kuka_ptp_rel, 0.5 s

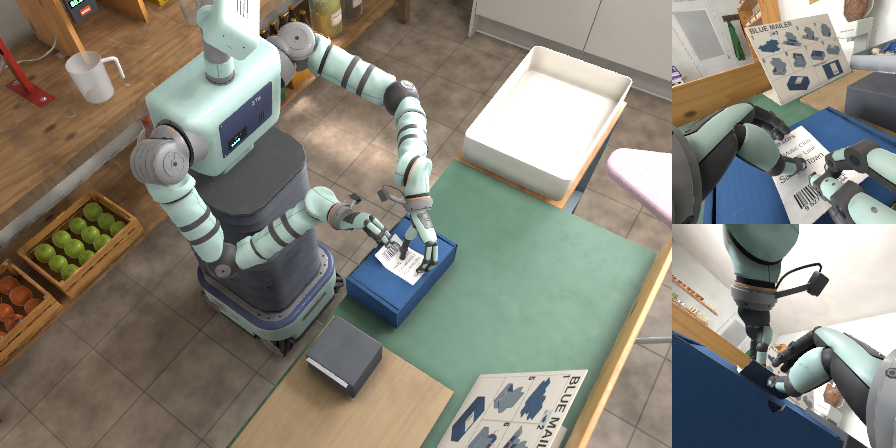R joints 34 11 -39 110 -43 -72 92, 567 -47 104, 91 -2 -42, 41 -14 90, 13, tips 11 23 104, 19 47 106, 3 50 104. L joints 77 32 -51 80 71 -56 74, 637 -50 90, -2 -57 -82, -97 20 -12, 40, tips 14 -13 105, 18 -65 105, 4 -66 105. Torso joints 188. Base. Camera 946 -634 1175, -39 43 -82, 80 60 -6

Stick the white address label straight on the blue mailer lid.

R: PTP_REL {A1 -0.03, A2 -0.06, A3 0.02, A4 0.05, A5 0.01, A6 0.01, A7 -0.12}
R: GRIP(24.3)
R: SET_thumb({thumb_x 1.6, thumb_y -2.4, thumb_z 0.5})
R: SET_index({index_x -1.0, index_y 0.3, index_z -0.6})
R: SET_middle({middle_x 0.0, middle_y 1.0, middle_z 0.3})
L: PTP_REL {A1 0.01, A2 -0.03, A3 0.01, A4 -0.15, A5 0.09, A6 0.07, A7 -0.16}
L: GRIP(39.6)
L: SET_thumb({thumb_x -1.6, thumb_y 0.9, thumb_z -0.7})
